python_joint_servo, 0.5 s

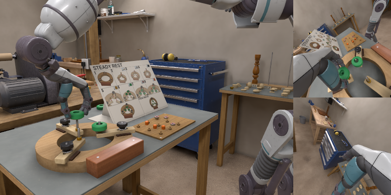R joints 113 22 -60 113 67 -115 78, 599 53 573, 0 0 -100, 100 0 0, 119, tips 21 -14 152, 30 130 154, 6 130 155. L joints 12 105 -116 68 50 85 8, -89 877 125, 1 0 -100, -77 64 0, 46, tips 22 -24 153, 34 -90 155, 9 -90 154. Torso joints 516. Base. Camera -887 663 373, 97 -5 -24, -5 -100 0
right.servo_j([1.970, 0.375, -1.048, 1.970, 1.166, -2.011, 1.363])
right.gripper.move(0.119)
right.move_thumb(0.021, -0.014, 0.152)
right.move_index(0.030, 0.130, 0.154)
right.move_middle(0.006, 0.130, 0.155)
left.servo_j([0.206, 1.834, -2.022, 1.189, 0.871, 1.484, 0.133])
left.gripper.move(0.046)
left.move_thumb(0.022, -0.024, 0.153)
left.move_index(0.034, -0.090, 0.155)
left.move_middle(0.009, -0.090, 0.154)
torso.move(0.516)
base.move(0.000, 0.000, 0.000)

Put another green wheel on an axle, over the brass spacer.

left.servo_j([0.207, 1.828, -2.021, 1.189, 0.873, 1.475, 0.129])
left.gripper.move(0.031)
left.move_thumb(0.023, -0.041, 0.150)
left.move_index(0.033, -0.081, 0.153)
left.move_middle(0.009, -0.082, 0.152)
